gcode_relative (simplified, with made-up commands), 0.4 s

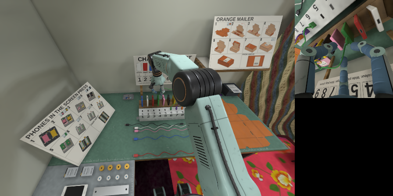R 612 48 189, 0 -17 -99, 93 36 -6, 33, tips 0 -24 146, 21 12 147, -21 12 146. Base. Camera 55 201 695, 70 -8 -71, -12 -99 0

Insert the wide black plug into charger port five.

G91 G1 X-12.1 Y34.4 Z49.4 A1.5 B0.0 C0.5 S33.5
